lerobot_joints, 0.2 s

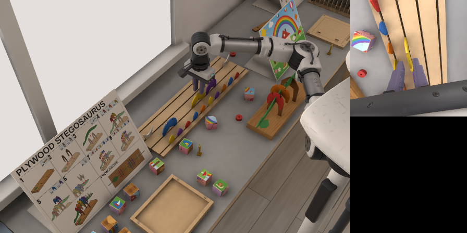R joints 41 94 -83 97 95 -96 -49, 761 65 95, 0 0 -100, 96 26 0, 18. Torso joints 528. Base. Camera -103 800 1232, 53 -38 -75, -59 -81 -1
{"j1.pos": 41.4, "j2.pos": 93.8, "j3.pos": -83.3, "j4.pos": 96.8, "j5.pos": 94.9, "j6.pos": -96.3, "j7.pos": -49.4, "grip.pos": 16, "t1.pos": 528.4, "forward.pos": 0.0, "left.pos": 0.0, "turn_left.pos": 0.0}

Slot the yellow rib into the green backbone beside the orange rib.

{"j1.pos": 41.6, "j2.pos": 92.7, "j3.pos": -84.2, "j4.pos": 97.2, "j5.pos": 93.7, "j6.pos": -95.5, "j7.pos": -49.3, "grip.pos": 16, "t1.pos": 528.4, "forward.pos": 0.0, "left.pos": 0.0, "turn_left.pos": 0.0}
